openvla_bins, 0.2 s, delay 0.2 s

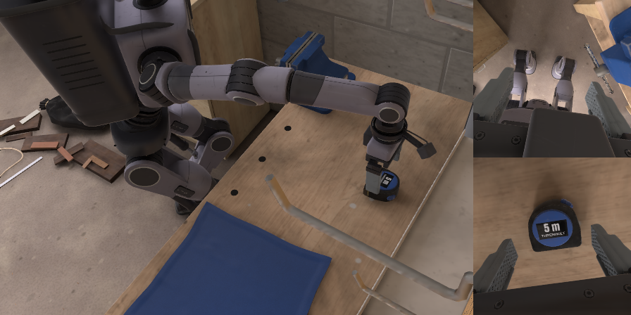R 323 29 1126, 14 64 76, -56 68 -47, 94. L 115 -469 1403, 14 64 75, 16 74 -66, 94. Camera 974, -14 -64 -75

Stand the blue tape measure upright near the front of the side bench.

130 136 137 128 128 128 255 128 128 128 128 128 128 255
